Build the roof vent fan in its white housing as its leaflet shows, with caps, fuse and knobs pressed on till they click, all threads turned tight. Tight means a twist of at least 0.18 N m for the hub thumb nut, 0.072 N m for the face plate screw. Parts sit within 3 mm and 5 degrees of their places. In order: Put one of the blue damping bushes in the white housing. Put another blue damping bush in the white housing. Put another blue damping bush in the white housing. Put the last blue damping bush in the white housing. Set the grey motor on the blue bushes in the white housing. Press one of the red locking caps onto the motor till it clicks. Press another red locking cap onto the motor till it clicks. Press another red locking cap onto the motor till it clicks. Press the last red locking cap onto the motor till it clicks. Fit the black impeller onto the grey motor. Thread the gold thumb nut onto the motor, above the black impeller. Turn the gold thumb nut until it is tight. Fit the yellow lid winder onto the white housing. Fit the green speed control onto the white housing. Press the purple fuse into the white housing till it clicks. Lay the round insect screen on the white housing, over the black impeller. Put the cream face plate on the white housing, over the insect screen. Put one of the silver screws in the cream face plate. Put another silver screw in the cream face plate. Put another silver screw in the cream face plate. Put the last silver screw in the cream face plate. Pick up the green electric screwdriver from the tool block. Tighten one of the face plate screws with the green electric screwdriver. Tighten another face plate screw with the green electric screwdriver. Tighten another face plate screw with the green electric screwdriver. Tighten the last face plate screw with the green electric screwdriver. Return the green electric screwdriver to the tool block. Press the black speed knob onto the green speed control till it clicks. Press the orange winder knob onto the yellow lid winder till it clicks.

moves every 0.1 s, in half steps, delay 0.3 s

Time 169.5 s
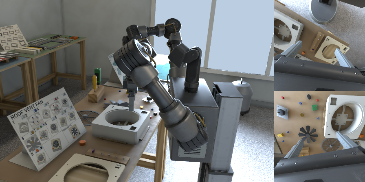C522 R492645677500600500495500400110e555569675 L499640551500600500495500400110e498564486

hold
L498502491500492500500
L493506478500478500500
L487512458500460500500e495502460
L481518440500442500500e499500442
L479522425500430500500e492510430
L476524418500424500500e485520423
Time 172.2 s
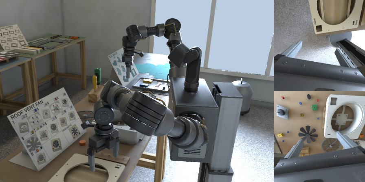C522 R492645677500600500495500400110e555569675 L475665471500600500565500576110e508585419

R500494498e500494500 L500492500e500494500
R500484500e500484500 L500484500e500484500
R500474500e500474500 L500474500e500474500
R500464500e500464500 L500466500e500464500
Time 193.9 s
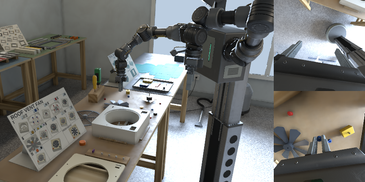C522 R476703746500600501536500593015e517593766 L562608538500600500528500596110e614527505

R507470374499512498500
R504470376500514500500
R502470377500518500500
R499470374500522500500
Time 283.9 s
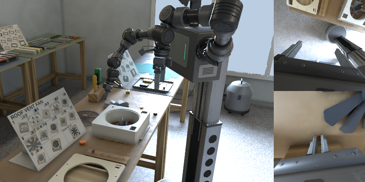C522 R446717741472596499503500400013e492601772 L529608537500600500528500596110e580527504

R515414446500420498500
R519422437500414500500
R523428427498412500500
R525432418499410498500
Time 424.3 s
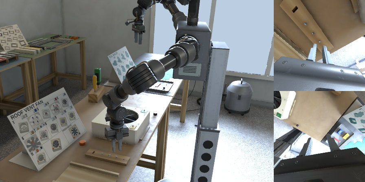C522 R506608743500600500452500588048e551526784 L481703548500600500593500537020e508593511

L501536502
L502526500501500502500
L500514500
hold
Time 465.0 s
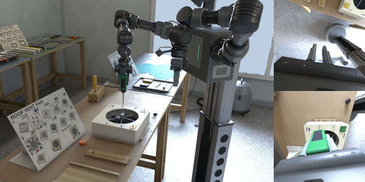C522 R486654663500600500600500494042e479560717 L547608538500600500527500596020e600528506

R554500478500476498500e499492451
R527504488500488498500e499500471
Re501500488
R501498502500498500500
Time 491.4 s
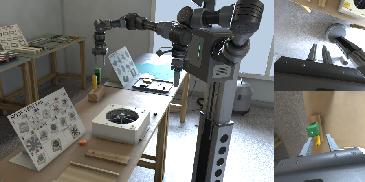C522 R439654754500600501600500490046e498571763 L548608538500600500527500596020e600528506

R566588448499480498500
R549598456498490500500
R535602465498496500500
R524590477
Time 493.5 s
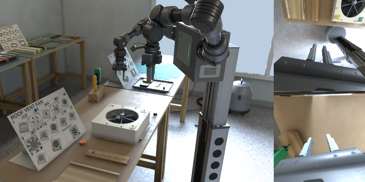C522 R477685770500600500599500483046e525582789 L512608555500600500550500587020e555528511

B517499439
B515499448
L505498497 B511499461
R501498496 L505498495 B507500476
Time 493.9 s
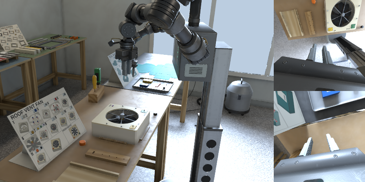C522 R496685792500600500593500463046e547582801 L486609575500600500566500575020e519528523

B503500490
R497496493 L504500493
hold
hold
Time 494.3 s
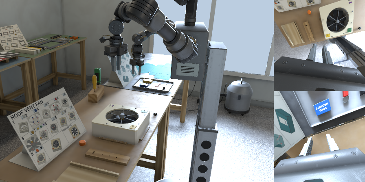C522 R506686800500600500590500456046e557582805 L477608585500600500572500569020e506528530

hold
hold
R507504481500496500500
R512508456500492500500
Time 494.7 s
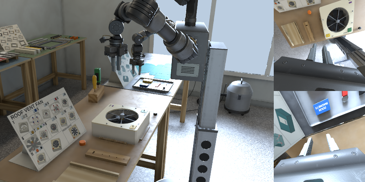C522 R505685799500600500590500456046e556582805 L478608584500600500572500569020e506528530

R521512427500486500500
R526516405500482500500
R532522390500478500500
R534524383500476500500e462512487
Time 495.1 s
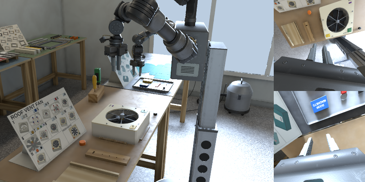C522 R507687791500600500592500461046e556583805 L478608584500600500572500569020e506528529

R534524381498476500500
R534522383498478500500
R537524379498478500500
R534522381500478500500 L500500500
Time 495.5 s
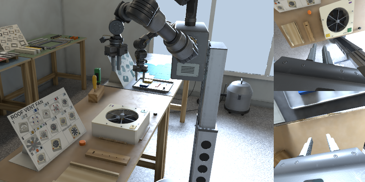C522 R514691768500600500597500476046e549586803 L478608584500600500572500569020e506528529

R534522381500480500500e403536442
R534522381500480500500
R534522381500480500500
R534522381498480500500
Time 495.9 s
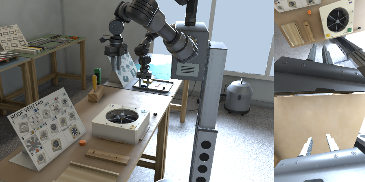C522 R521696743500600500600500491046e533593794 L478608584500600500572500569020e506528530

R536524381498482500500
R536524381500484500500e405558354
R534522381500484500500e413552336
R532520382500484500500
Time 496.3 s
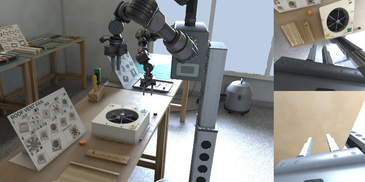C522 R528701719500600500600500505046e512605773 L478608584500600500572500569020e506528530

R533522386500486500500
R530520396500488500500
R525514422500490500500
R517510446500494500500
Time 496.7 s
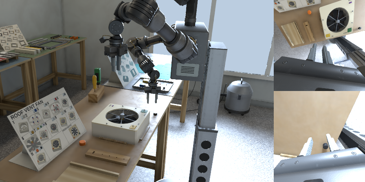C522 R535706695500600500599500516046e497616739 L478609584500600500572500569020e506528530

R508506473
hold
hold
hold
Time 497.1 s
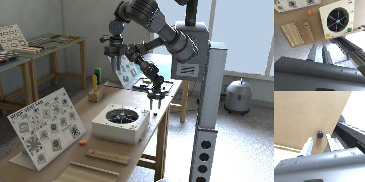C522 R539708682500600500598500520046e496621722 L478608584500600500572500569020e506528530

hold
R502514500
R501528502
R501536502
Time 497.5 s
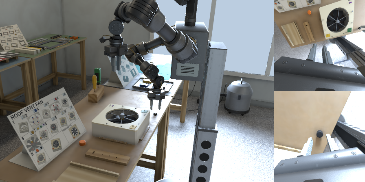C522 R539708682500600500598500520046e496621722 L478608584500600500572500569020e506528530

R501534502
R501530502
R501524502
R500514500
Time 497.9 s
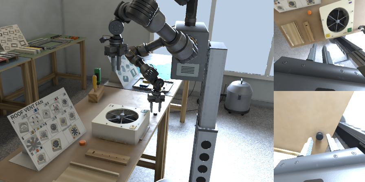C522 R539715682500600500598500520046e499626725 L478608584500600500572500569020e506528530

hold
hold
R500500500500500500460
R500500500500500500460
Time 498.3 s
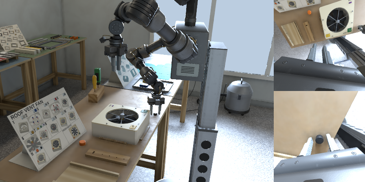C522 R539718683500600500598500520046e501628726 L478608584500600500572500569020e506528530

R500500500500500500460
R500498500500500500472
hold
hold
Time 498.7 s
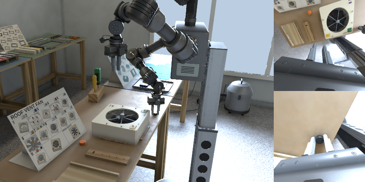C522 R539718683500600500598500520025e501628726 L478608584500600500572500569020e506528530

hold
R500480498
R497458493
R487438478e466442453
R475428459e454410424
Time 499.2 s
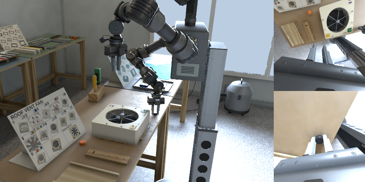C522 R539718683500600500598500520025e500627726 L478608584500600500572500569020e506528530

R463420438500498500500e457398414
R456422424e470408425
R452430415e480420436
R449436410
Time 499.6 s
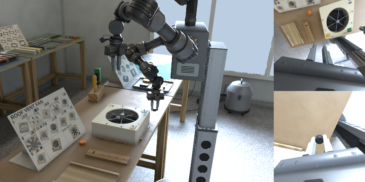C522 R536704677500600500598500520025e492611713 L478608584500600500572500569020e506528530

R453444413
R455450420
R464466436
R474480453
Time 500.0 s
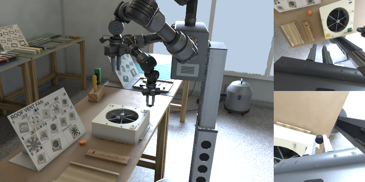C522 R525690659500600500598500521025e489596700 L478608584500600500572500569020e506528530

R486504474
R494520490
R498520500
hold
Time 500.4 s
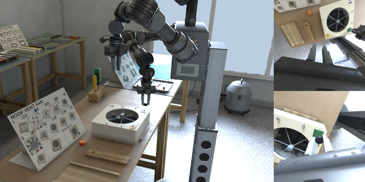C522 R519684647500600500598500521025e490592694 L478608584500600500572500569020e506528530

hold
hold
hold
R501504502
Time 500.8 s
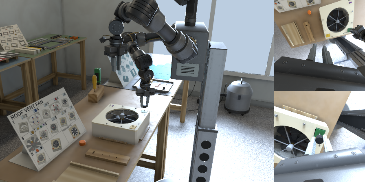C522 R518687646500600500598500521025e490594694 L478608584500600500572500569020e506528530

R501508504
R501510504
R501512504
R501512502
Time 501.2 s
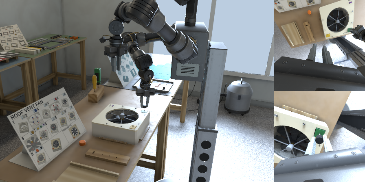C522 R518688646500600500598500521025e490595694 L478608584500600500572500569020e506528530

R500512502
R500510500
R500510500
R500512500
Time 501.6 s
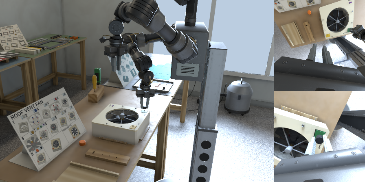C522 R518690647500600500598500521025e490597695 L478608584500600500572500569020e506528530

R500512502
R500512502
R500510500
R500506500
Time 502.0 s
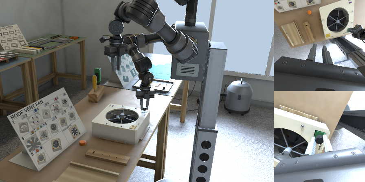C522 R518692647500600500598500521025e491599695 L478608584500600500572500569020e506528530

R500500500
hold
hold
hold
hold
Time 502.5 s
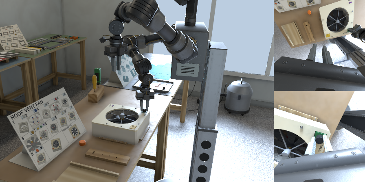C522 R518694647500600500598500521025e491600695 L478608584500600500572500569020e506528530

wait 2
R502506500
R502514500
R502520500
R502524500
R500524500
R500520500
R500508502
R500498502
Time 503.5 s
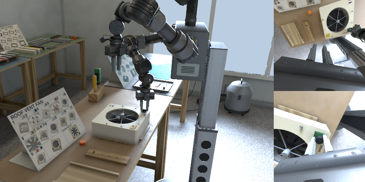C522 R518695647499600500598501521025e491601695 L478608584500600500572500569020e506528530

R500496502
R502496500
hold
hold
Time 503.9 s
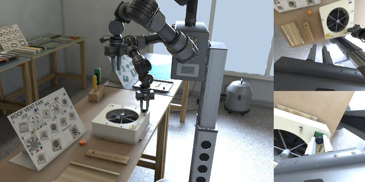C522 R518695647500600500598500521025e491601695 L478609584500600500572500569020e506528530

hold
hold
R500500500500500500513
hold
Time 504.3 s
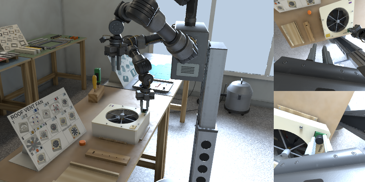C522 R518694647500600500598500521025e491600695 L478608584500600500572500569020e506528530

hold
hold
hold
hold
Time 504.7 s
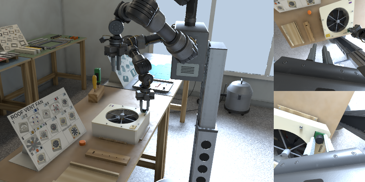C522 R518694647500600500598500521038e491600695 L478608584500600500572500569020e506528530

R500488502 L496510501500498500500
R499468506 L487528501500494500500
R495446521e488450518 L475554500500490500500
R487432546e484416533 L463578500500486500500
R481422572e484402558 L454598502500484500536
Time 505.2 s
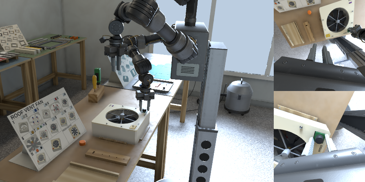C522 R518692647500600500598500521038e490598695 L477610584500600500572500570020e505529530

R479418590e488406588 L448606502500482500500
R479418598 L448612502500480502500
R478418602 L448612502500478502500
R478418602 L449614500500480502500e451586515
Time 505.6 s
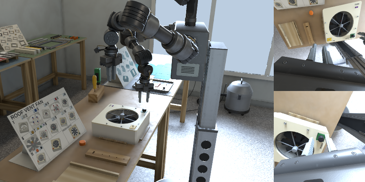C522 R516678658499600500598501521038e487580707 L469627584501600500564499577020e495539533

R479420600 L449612500500480502500e455590518
R479420600 L449614500501480502500e459586525
R481418600 L447612500501480502500e465576529
R483416601 L446612502500480502500
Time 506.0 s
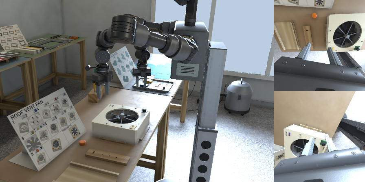C522 R511661678499600499598501521038e490564732 L458650584501600500552500585056e484556537

R485416601 L446612502500478502500e472594530
R485414599e597418603 L448614502501478502500
R486412595e604420590 L449614500501476502500
R486410593e608430583 L447608500500476502500
